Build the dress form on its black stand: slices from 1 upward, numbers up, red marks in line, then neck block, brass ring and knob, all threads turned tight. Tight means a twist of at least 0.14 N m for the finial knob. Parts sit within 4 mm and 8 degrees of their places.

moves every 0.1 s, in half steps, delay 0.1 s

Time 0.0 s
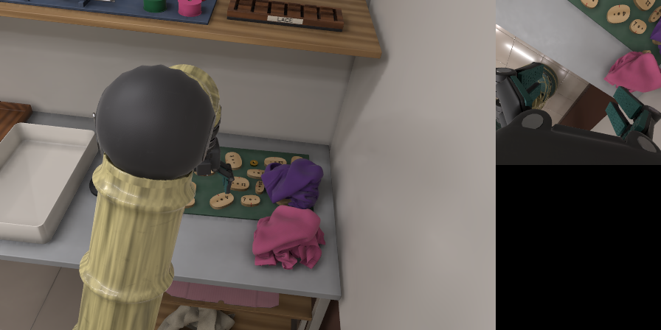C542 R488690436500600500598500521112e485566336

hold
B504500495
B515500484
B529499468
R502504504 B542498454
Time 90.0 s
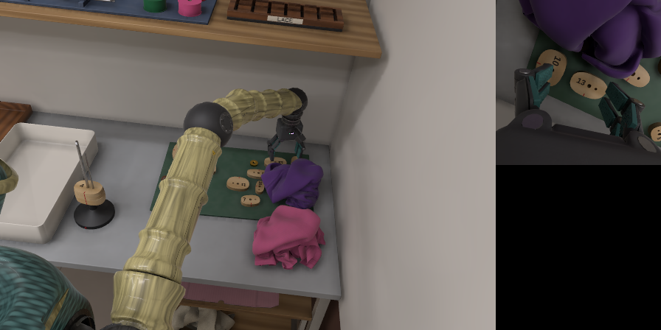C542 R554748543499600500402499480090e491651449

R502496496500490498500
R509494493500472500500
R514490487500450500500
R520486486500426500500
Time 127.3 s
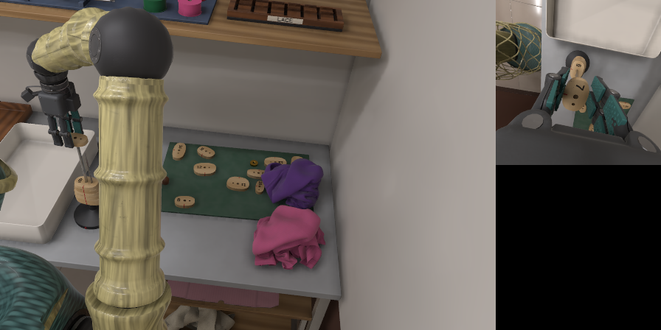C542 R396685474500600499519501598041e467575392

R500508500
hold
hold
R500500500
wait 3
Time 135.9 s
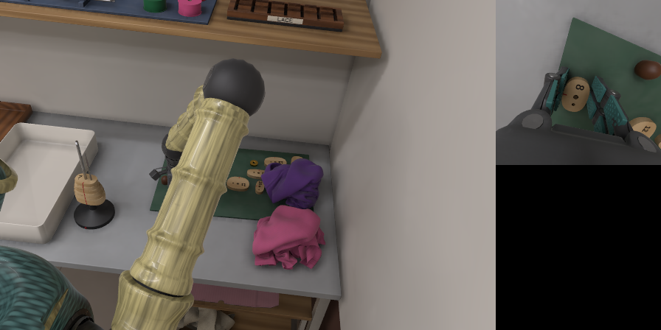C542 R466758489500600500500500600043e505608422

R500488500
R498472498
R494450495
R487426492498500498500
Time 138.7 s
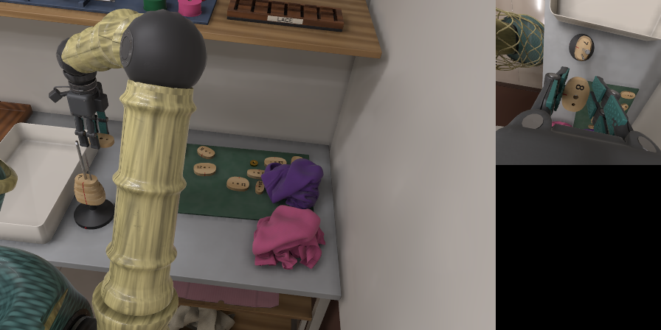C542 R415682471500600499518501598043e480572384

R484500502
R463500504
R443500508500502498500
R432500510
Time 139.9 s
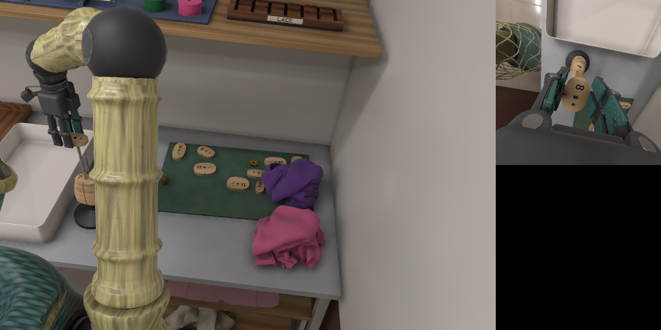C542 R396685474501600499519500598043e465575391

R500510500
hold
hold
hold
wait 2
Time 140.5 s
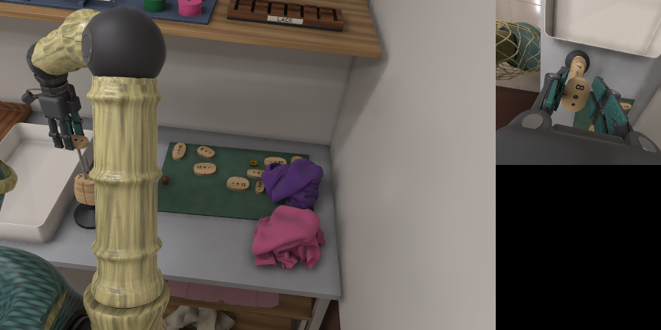C542 R396687474501600499519500598043e464575392

R500504500500500500507
R500512498
R500526498
R500536500500500502500
R500540500502500504500
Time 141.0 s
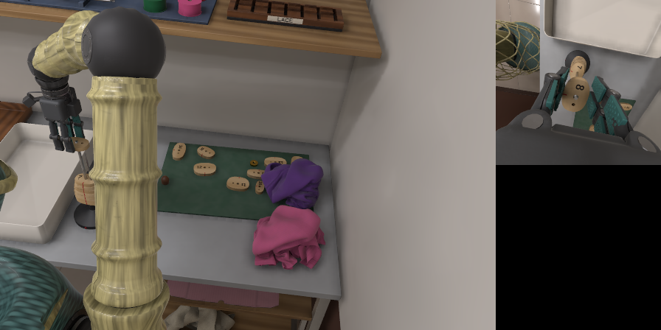C542 R396690474501600499519500598043e464576393

R500540500503500510500
R502536498505500525500
R506532499506500539500
R508526499507500547500
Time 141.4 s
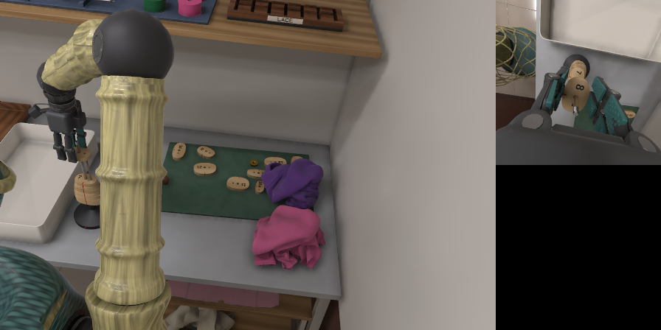C542 R396699474492600502519500598043e469578396

R508524497508500549500
R508524497508500549500
R508526499508500549500
R508530499506500549500
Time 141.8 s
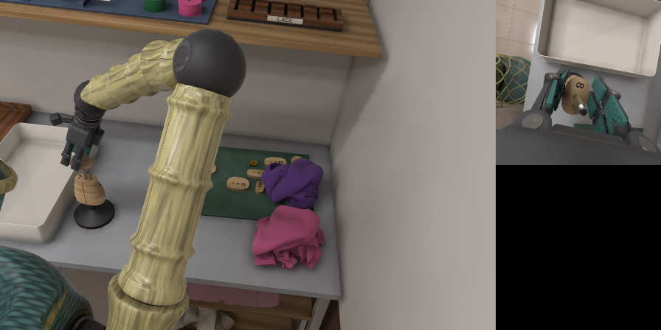C542 R398705474458590508518500598043e498587402

R508536499507500545500
R506540499505500531500
R502540498502500516500
R498532498
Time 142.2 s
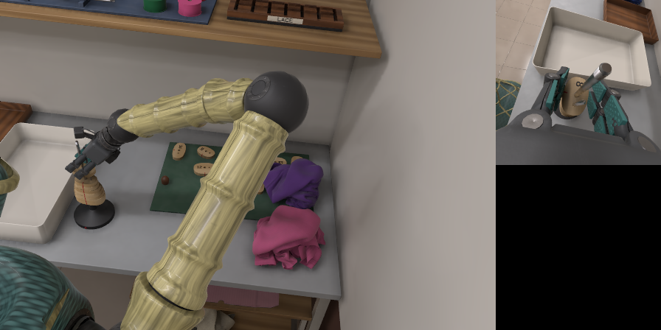C542 R400712473433573512518501598043e525608411

R498522500
R500514498
R500510500
hold
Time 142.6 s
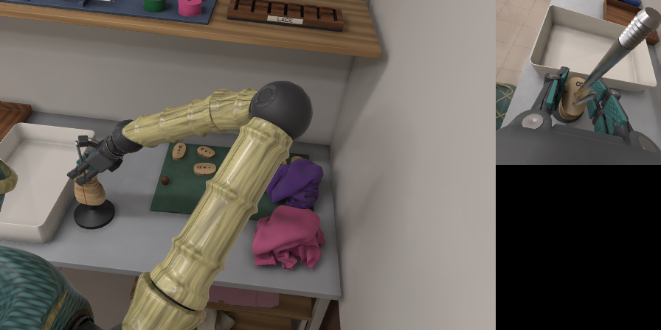C542 R400718473431571512518501598043e527613414

hold
hold
R500500498500500500515
hold
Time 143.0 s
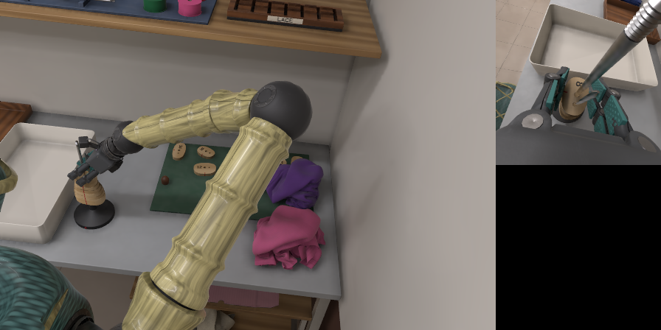C542 R400719473431571512518501598043e527614414

hold
hold
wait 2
R502498500
R508496499500500498500
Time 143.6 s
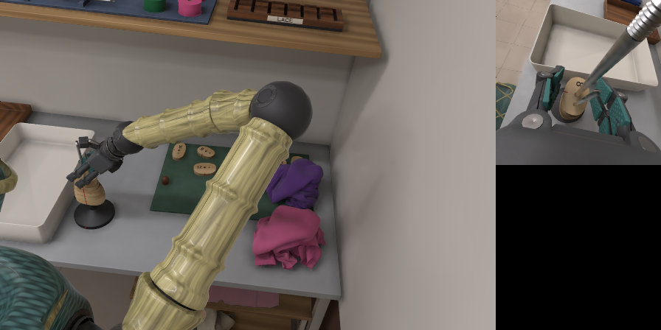C542 R400719473431571512518501598058e527614414

R527492497499500492500
R549488494498500482500
R573486498495500475500
R594486509493500471500
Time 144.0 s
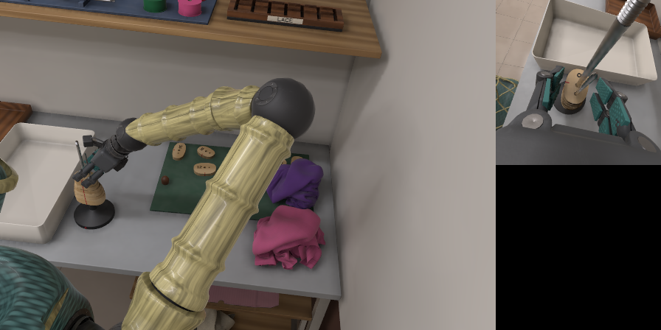C542 R406717473436576512518500598058e527608409

R607494530494502467500
R609502551494504465500
R601512568494510465500
R591522581492514465500
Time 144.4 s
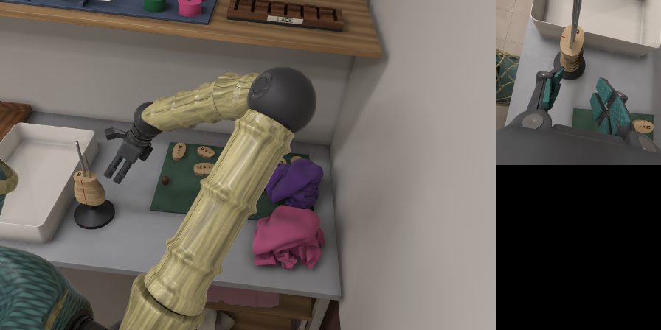C542 R428715478454589508520501598058e524598401

R586526592492516465500
R579532598492516465500
R573536599492516467500
R567540602490518467500e417532571
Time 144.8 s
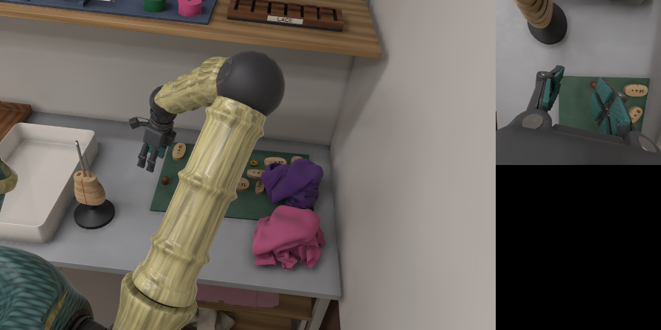C542 R448721497478597506531501595058e509596408

R564542606491518471500e429548574
R560544608494518479500
R560546608497518488500
R556548605501516494500
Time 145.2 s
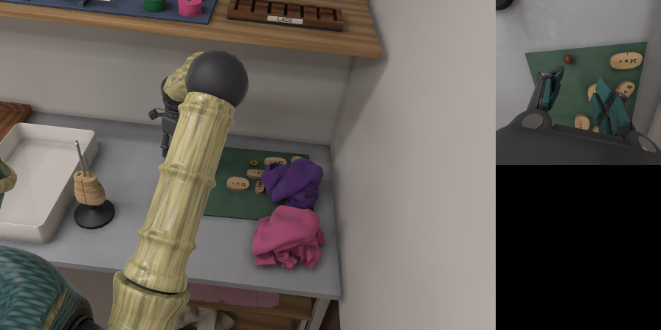C542 R462729520498600500543501590058e496607424

R554552605500516496500
R546554604502516498500
R538554593502512498500
R530548574502506498500
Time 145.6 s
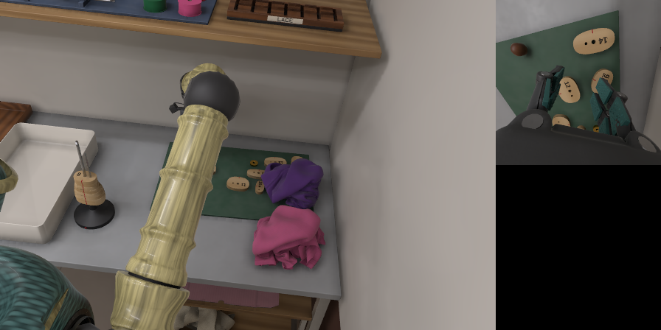C542 R474740543500600499554501584058e493627438

R520538553504504500500
R511524529
R503512512502500498500
hold
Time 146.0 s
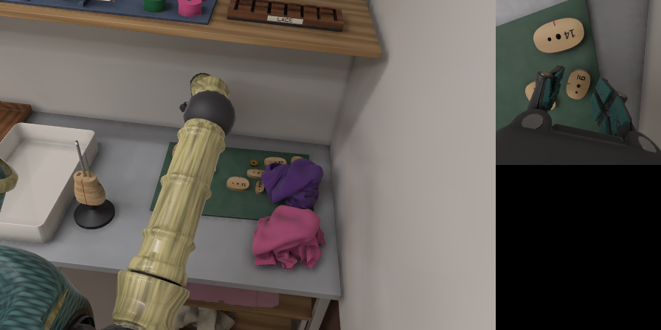C542 R479748554499600499557501582058e492642445

hold
R500500500
hold
R500502500
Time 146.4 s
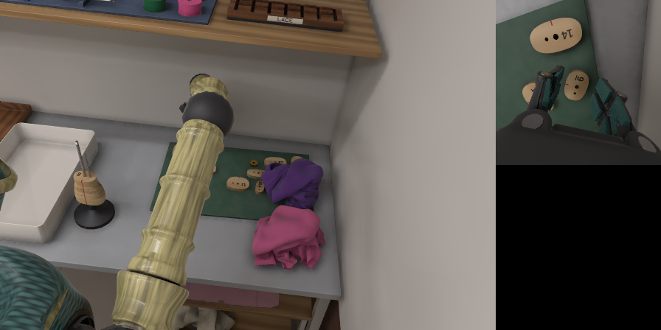C542 R479748555500600500557500582058e491643446

R500504500
R500512500
R500524500
R500534500500502500500
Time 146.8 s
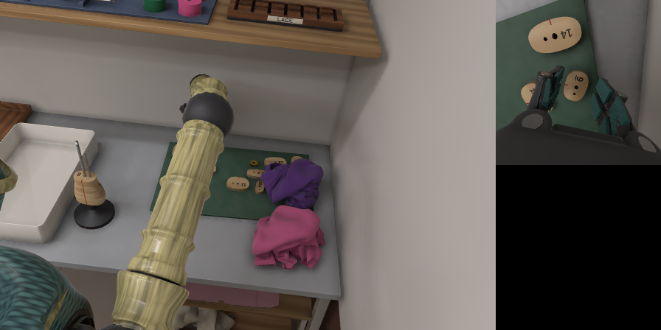C542 R479750555500600500557500582058e491643446

R500536500
R500528500
R500516500
R498506498
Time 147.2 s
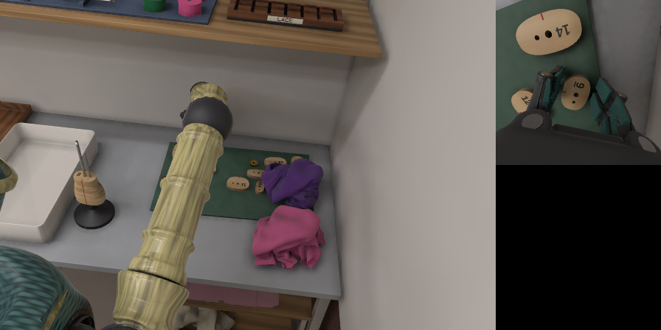C542 R479757555500600500557500582058e491647448

hold
R500500500
hold
hold
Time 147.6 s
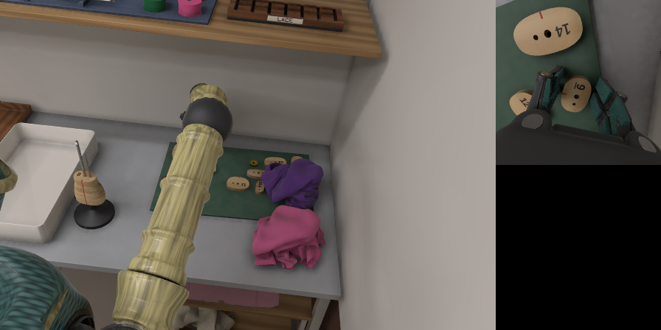C542 R479758555500600500557500582058e491648448

hold
R500498500500500500480
hold
hold
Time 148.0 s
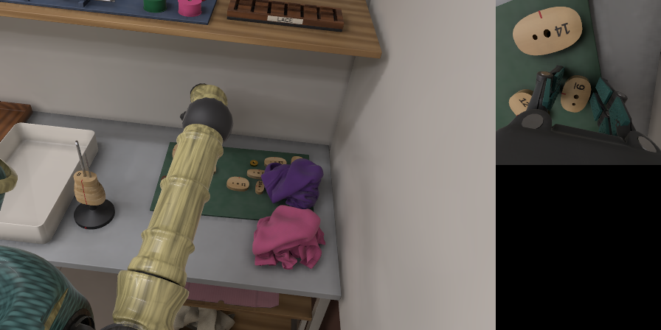C542 R479758555500600500557500582054e491648448

hold
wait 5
R498494498
R498484496
R495464487
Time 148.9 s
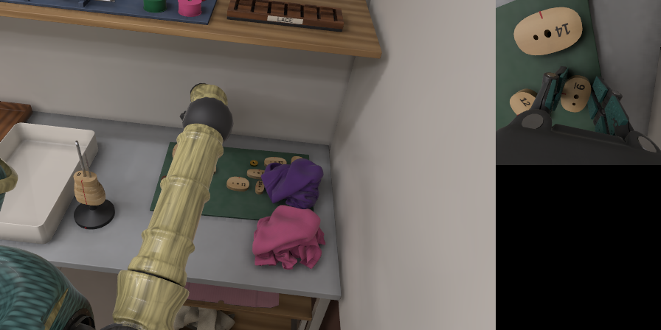C542 R479757555500600500557500582046e491648448

R489446473
R478432449500498500500
R468428428500496500500e512402451
R464428413498492500500
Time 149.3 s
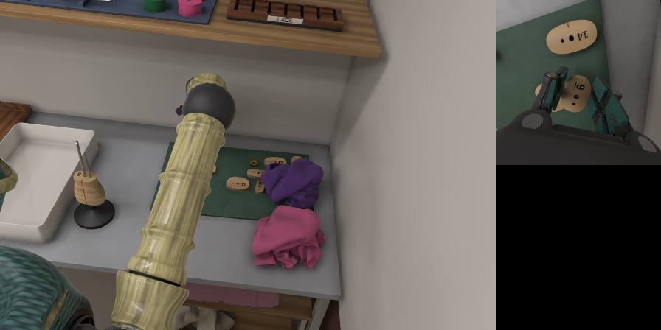C542 R476746547500600501557499582046e492635442

R459432405496488500500
R457438404496488500500
R453442402498486500500
R451442402498486502500
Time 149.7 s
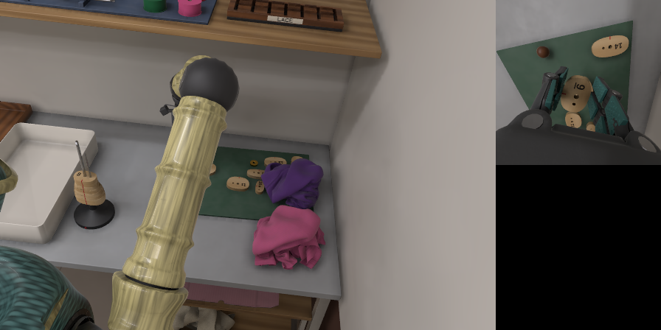C542 R467731526501600500550499587046e492613429

R451444404498486502500
R447444403498484500500
R442444405496484500500
R440442407496486500500e497444437
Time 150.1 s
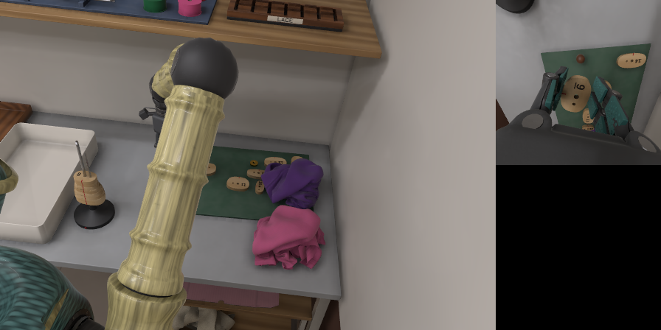C542 R456719505501600501540499592046e491595414

R438442410498486502500e497448437
R435440414498486502500e493450437
R433436418498486500500
R428434425498486500500
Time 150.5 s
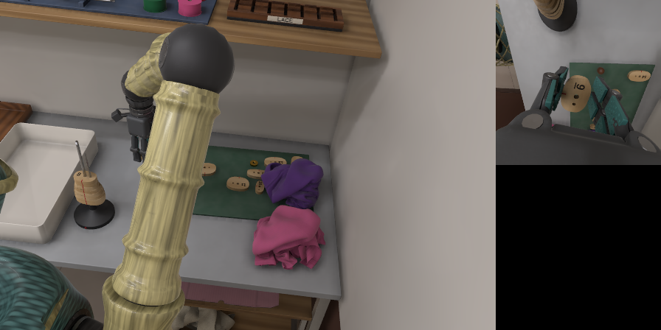C542 R442706486501600501530499595046e489583400

R423432433498486502500
R422428447498488502500
R422428459498490500500
R432438478498494500500
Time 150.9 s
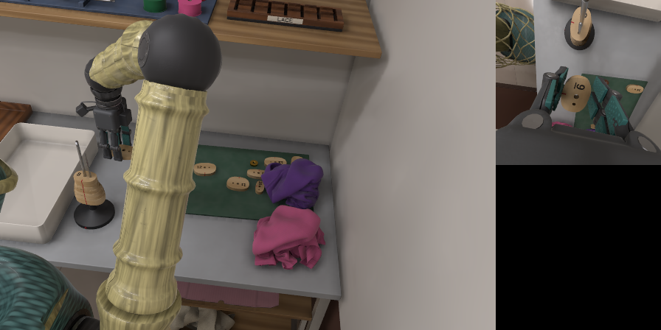C542 R426691473501600500520499598046e485574387

R447452492
R466470500
R482484502
R492492501
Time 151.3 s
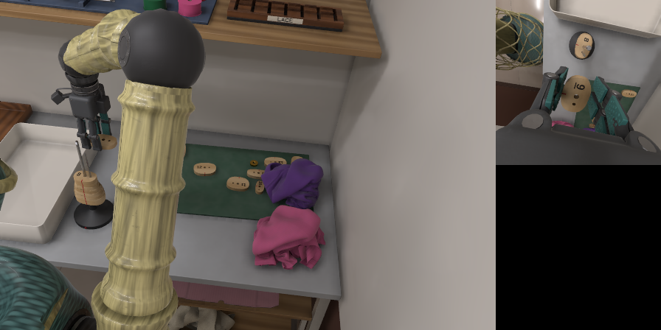C542 R416682471501600500519500598046e479572384

hold
hold
hold
hold
hold
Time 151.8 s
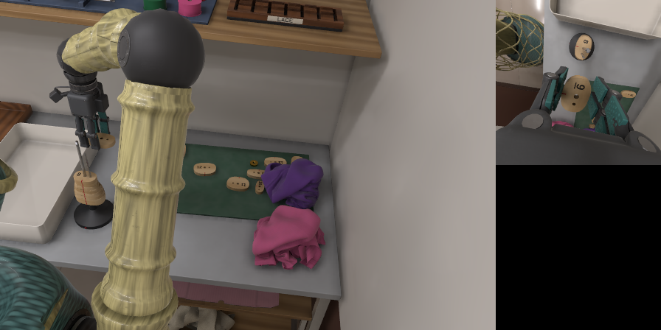C542 R415682471501600500519500598046e479572384

hold
R494500501
R484500502
R463500506
R443500508
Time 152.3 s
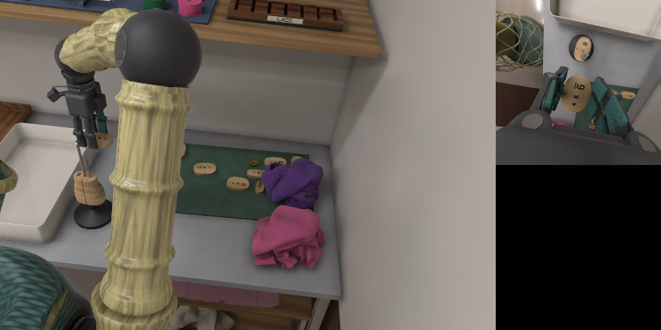C542 R413682471501600500519500598046e478572384

R433500508
R432500510
R451504506
R471508503
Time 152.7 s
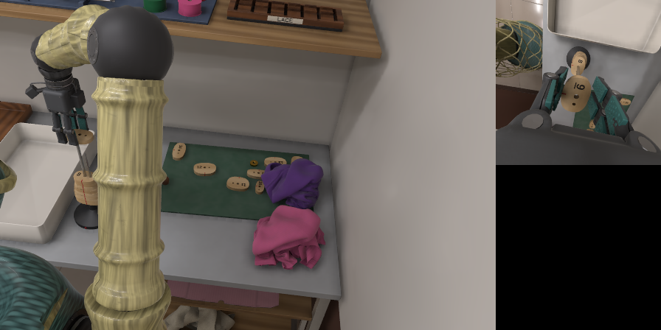C542 R399682473501600499519500598046e468573388

R490510501
R498512500
R500514500
R500514500
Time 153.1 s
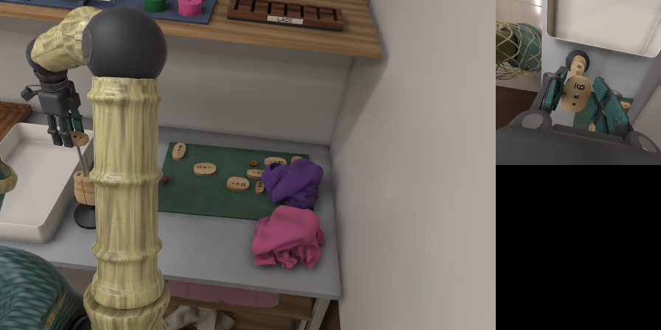C542 R396684474501600500519500598046e465574390

R500512500
R500508500
R500504500
hold
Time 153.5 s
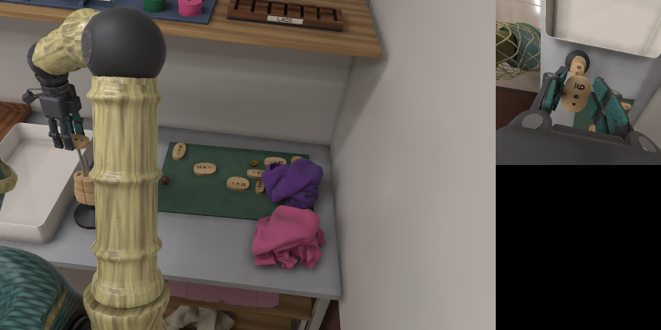C542 R396687474501600500519500598046e465575391

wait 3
R500504498500500500507
R500512498
R500524500
R498534500
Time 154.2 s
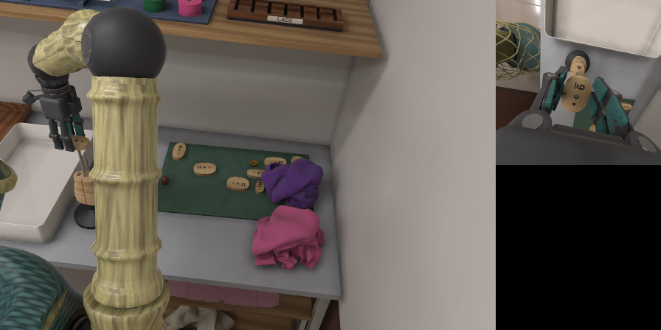C542 R396688474501600500519500598046e464575392

R498540500500500502500
R500538500501500506500
R502534500504500521500
R504532498506500535500
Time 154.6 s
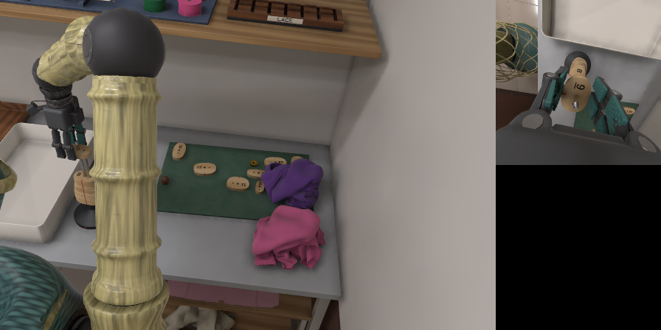C542 R396696474499600500519500598047e464577395

R508528499509500545500
R508524499509500547500
R506522499507500547500
R508524499507500545500
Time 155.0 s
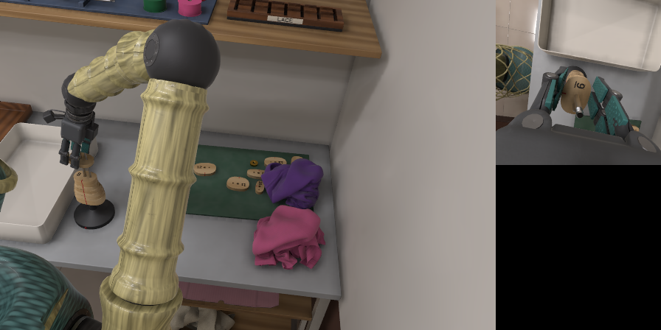C542 R398703474469595506519500598047e488583400

R508526499509500545500
R506528497507500545500
R506532499506500537500
R504534500505500525500
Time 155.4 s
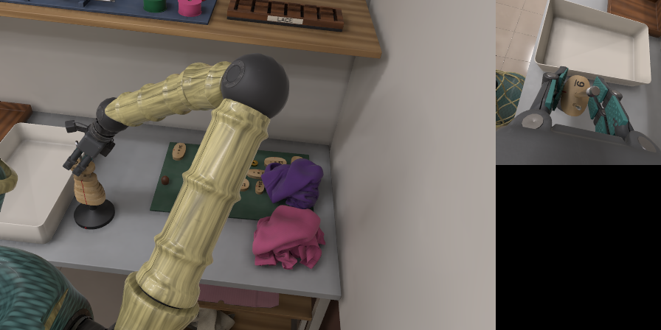C542 R399709473440579511519501598047e517600407

R500528498503500512500
R500520498
R498514500
R498510500
